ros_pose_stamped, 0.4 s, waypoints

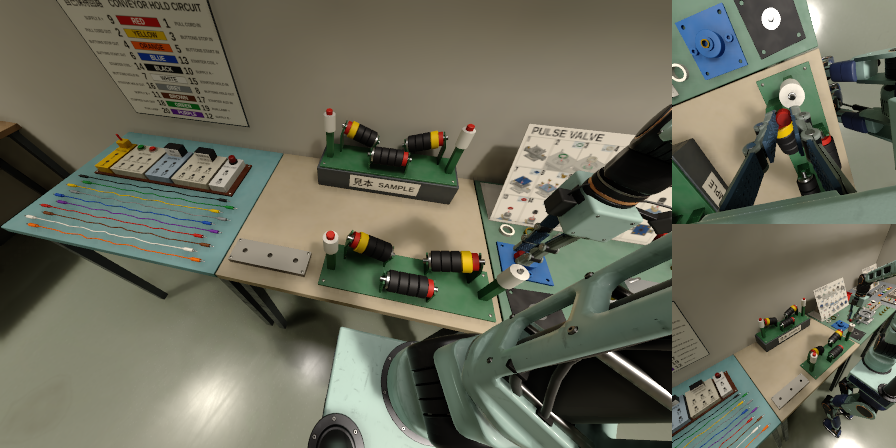R 315 -199 228, 0 1 -100, -100 10 0, 20. Base. Camera -8 150 657, 58 13 -80, 21 -98 0
pose: {position: {x: 0.3148, y: -0.1986, z: 0.2284}, orientation: {x: -0.671, y: 0.741, z: 0.002, w: 0.003}}
gripper: {position: 0.0204}
base: {forward: 0.0000, left: 0.0000, turn_left: 0.000}

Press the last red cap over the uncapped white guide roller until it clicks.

pose: {position: {x: 0.2926, y: -0.2356, z: 0.2238}, orientation: {x: -0.672, y: 0.741, z: -0.003, w: -0.004}}
gripper: {position: 0.0000}
base: {forward: -0.0001, left: 0.0002, turn_left: 0.000}
